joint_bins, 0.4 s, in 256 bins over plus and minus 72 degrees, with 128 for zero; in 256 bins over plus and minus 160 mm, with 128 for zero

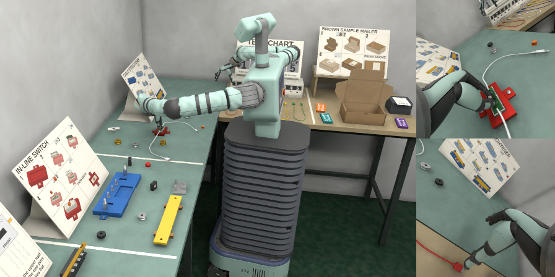R joints -52 76 53 131 93 -62 37, 311 -460 134, 0 0 -100, 100 0 0, 81, tips 13 -10 103, 18 89 104, 3 90 105. L joints 79 40 -79 68 142 -67 -30, 525 60 35, -25 -4 -97, -15 99 0, 2, tips 12 -28 105, 14 -49 106, 5 -37 53. Torso joints 252. Base. Camera -181 1831 970, 22 -86 -47, -97 -26 3

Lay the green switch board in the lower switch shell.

128 128 128 128 128 128 128 255 128 128 128 128 128 128 128 128 128 128 134 125 144 109 147 128 0 128 128 128 128 128 128 128 128 128 128 128 128 128
